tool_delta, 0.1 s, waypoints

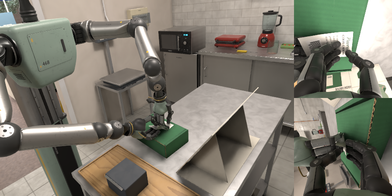R -22 548 793, 68 43 59, -32 90 -28, 11, tips 0 -14 141, 23 15 146, 0 15 146, -23 16 146. L 36 560 837, 12 99 12, 74 -17 66, 10, tips 0 15 145, 23 -15 147, 0 -13 147, -23 -14 147. Base. Camera 1516, -5 44 90, 99 11 0

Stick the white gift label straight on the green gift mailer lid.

R501501500500498499532t500478504i500502500m500510500r500501500 L501496505500501499502t500499500i500497501m500497500r500495501 B500500500
